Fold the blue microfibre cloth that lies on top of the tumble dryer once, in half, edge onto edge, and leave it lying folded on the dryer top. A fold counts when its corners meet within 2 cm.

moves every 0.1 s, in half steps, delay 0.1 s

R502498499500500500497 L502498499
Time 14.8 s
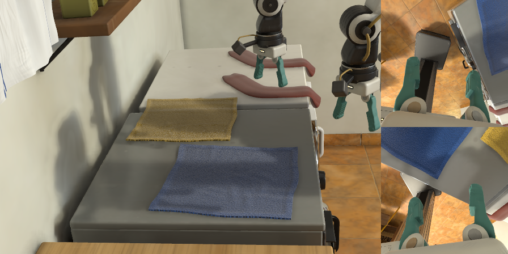C525 R540627581500600500440500580072e602527582 L574624507500600500440500580072e642533508

R500504480500506500500
R494512450500516500494
R489520419500524500500
R484524401500530500494
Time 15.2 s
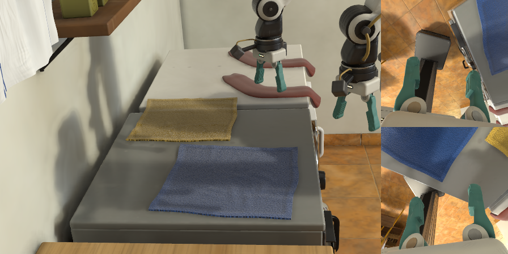C525 R539629574500600500446500584066e600528581 L574624507500600500440500580072e642534508

R484528395501532502500
R482530396499532503497 L504498500
R483532398498532501500
R485536397498534501497
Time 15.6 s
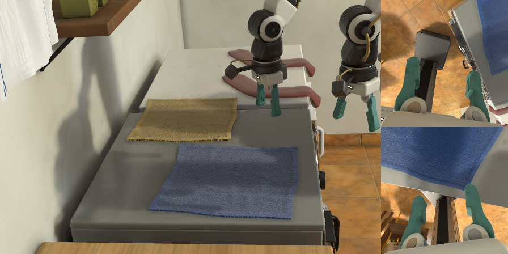C525 R535636553500600500466500594060e592532575 L574624507500600500440500580072e642533508

R485538397498534501500
R485542397499534503497
R484546401499532503500
R485550403498532501500
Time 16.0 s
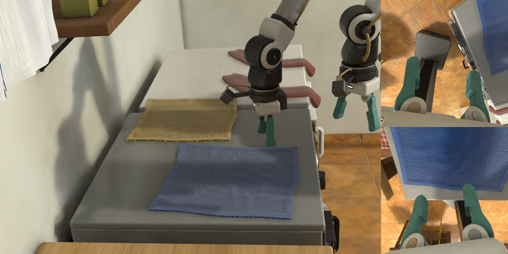C525 R531644532500600500489500599054e583540564 L574624507500600500440500580072e642533508

R485556407498532501500
R484564415501534502500
R488566428499530503500
R491558449499524503500
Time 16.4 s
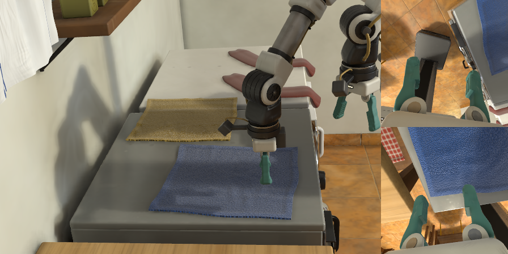C525 R528657513501600501512499599054e577553551 L574624507500600500440500580072e642533508

R496538473498514501500
R500516491498506501500
hold
hold
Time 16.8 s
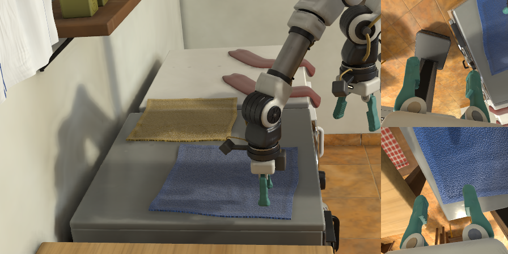C525 R527664508501600500521500598054e575561545 L574624507500600500440500580072e642533508

hold
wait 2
R503496501
hold
hold
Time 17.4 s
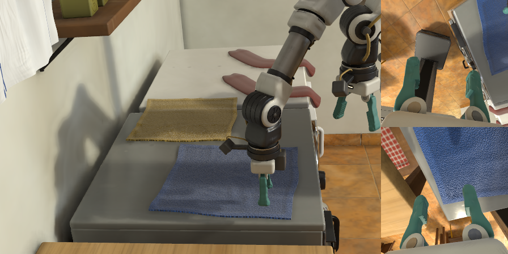C525 R527664508500600500521500598054e575561545 L574624507500600500440500580072e642533508

R503500501
R500518500
R497538499
R497548499
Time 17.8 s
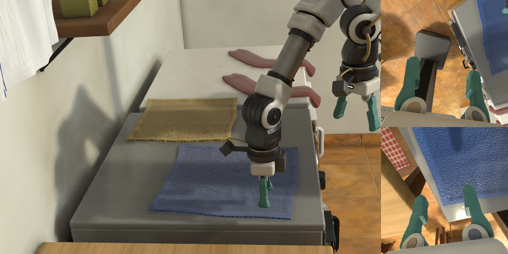C525 R527666508500600500521500598054e574562545 L574624507500600500440500580072e642533508

R500544500
R503532501
R504520503499502503484
R504506509
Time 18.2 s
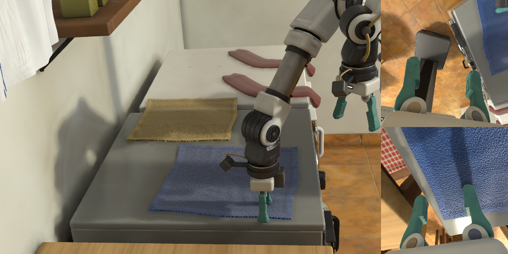C525 R526675508500600500521500598054e572569543 L574624507500600500440500580072e642533508

R507502519500500500465
R509504524
R507502523500500500460
R507502519498500501460
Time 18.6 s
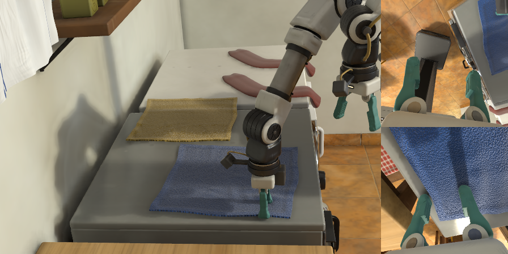C525 R527675512500600501522499598032e572567544 L574624507500600500440500580072e642533508

R506502513498500501491
R505500506500500500495
R503500501
hold
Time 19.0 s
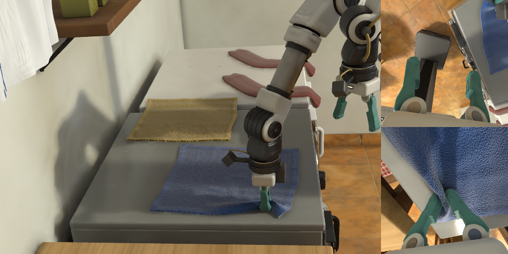C525 R527675514500600500522500598004e572566545 L574624507500600500440500580072e642533508

hold
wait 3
R503490501494500501500
R504478503488500503500
R504474509482500504500
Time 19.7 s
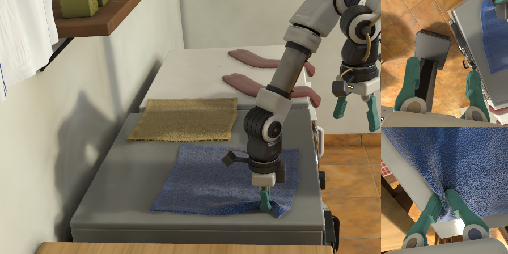C525 R527675514500600499522501598004e572565546 L574624507500600500440500580072e642533508

R506472513480500505500
R507476519482500504500
R509480524484498503500
R510486531486498502500
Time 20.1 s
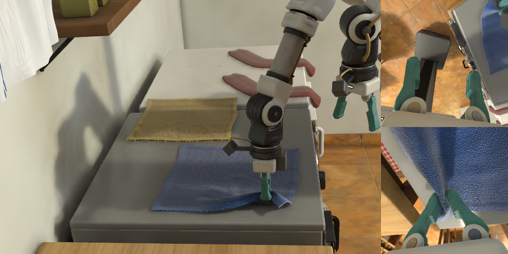C525 R528670517496599487522514597004e571558553 L574624507500600500440500580072e642533508

R512488541487500501500
R517494565492500502500
R523496591494500501500
R527498604496500500500
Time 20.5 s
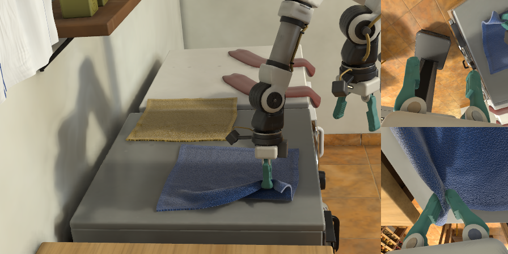C525 R530668525495597478521522595004e570553564 L574624507500600500440500580072e642533508

R530500605494500501500
R530500605487500501500
R530500605482500504500
R528498606476500505500
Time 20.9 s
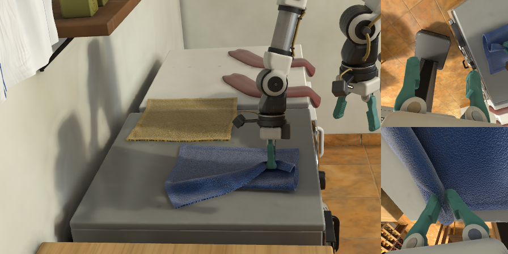C525 R536668547494596473521528594004e570550584 L574624507500600500440500580072e642533508

R526500603476500505500
R522504585484500503500
R517508560
R510506531
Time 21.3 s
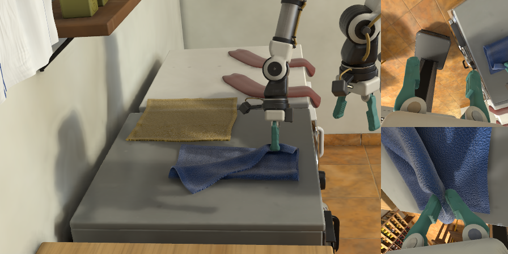C525 R541669569491591459519542589004e578554614 L574624508500600500440500580072e642533508

R505502511
hold
hold
hold
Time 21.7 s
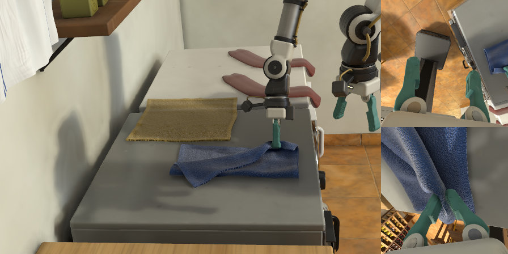C525 R541669572491591459519542589004e578554615 L574624507500600500440500580072e642533508

hold
hold
R502498499498500501500
hold
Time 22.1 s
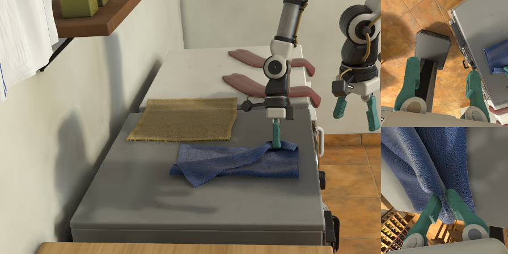C525 R541669572491591459519542589004e579554615 L574624507500600500440500580072e642533508

R503498501500500500518
hold
R502498499
hold
